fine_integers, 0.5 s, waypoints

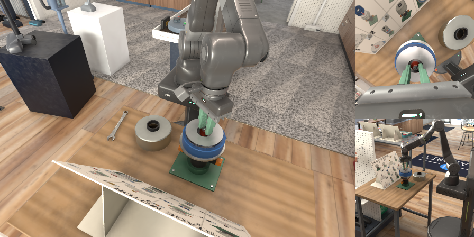R 480 208 199, 0 0 -100, -55 -83 0, 21. Base. Camera 884 291 614, -67 -28 -69, -42 91 4
47973,20806,19919,-30061,9070,-71,2079,0,0,0

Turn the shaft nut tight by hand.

47975,20809,19902,-30117,-8970,-56,2079,-1,46,1
